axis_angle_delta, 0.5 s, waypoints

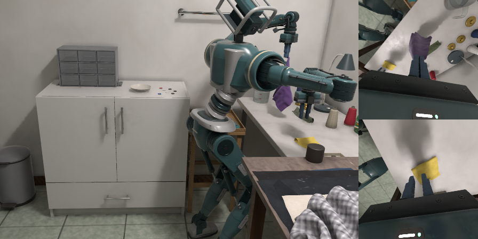R 303 -221 891, 0 -1 -100, 95 -30 0, 19. L 425 120 1127, 0 0 -100, 95 30 0, 2. Base. Camera -842 -1400 1416, 36 87 -35, 93 -37 4

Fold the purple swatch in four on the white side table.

right position: 0.1 -0.1 0.1; rotation: -0.93 -0.29 -0.22 0.4
left position: 0.0 0.1 0.1; gripper: 0.1
base: 0.0 0.0 0.0
